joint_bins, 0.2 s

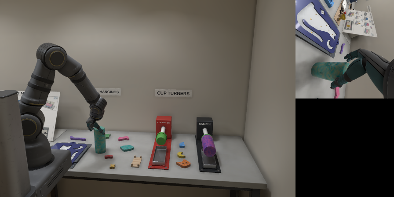R joints 66 17 27 131 -113 -37 14, 409 -138 122, 39 -22 -90, 51 86 0, 78, tips 13 -6 105, 18 85 105, 3 84 105. Torso joints 568. Base. Camera -773 -552 613, 96 12 -25, 12 -99 -1

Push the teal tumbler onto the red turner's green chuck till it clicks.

126 140 127 123 130 134 121 246 128 128 128 128 128 128 128 128 128 128 128 128 128
